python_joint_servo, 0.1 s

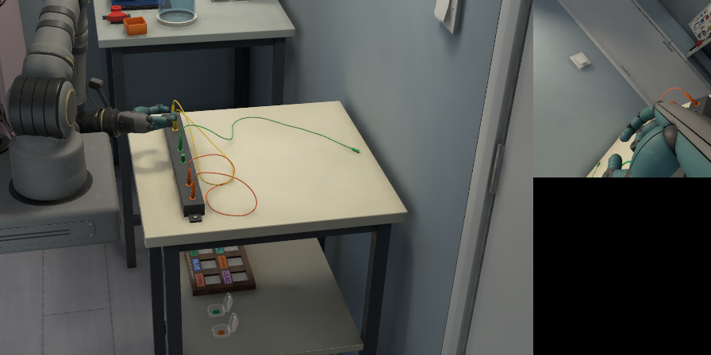R joints -73 51 7 130 95 -100 88, 311 212 110, 94 34 3, 33 -94 9, 10, tips 14 23 90, 15 56 92, 5 37 62. Torso joints 531. Base. Camera 131 -1426 965, 19 83 -52, 98 -21 3
arm.servo_j([-1.276, 0.883, 0.116, 2.277, 1.654, -1.737, 1.533])
arm.gripper.move(0.010)
arm.move_thumb(0.014, 0.023, 0.090)
arm.move_index(0.015, 0.056, 0.092)
arm.move_middle(0.005, 0.037, 0.062)
torso.move(0.531)
base.move(0.000, 0.000, 0.000)

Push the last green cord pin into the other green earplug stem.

base.move(0.000, 0.042, -0.001)
